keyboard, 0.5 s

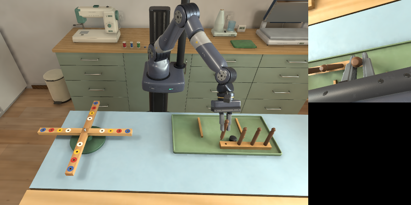R 302 631 581, 3 84 -54, -100 1 -4, 15. Base. Camera 766, 0 64 77, 100 1 0

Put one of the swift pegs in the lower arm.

> a115 r14 w7 x15
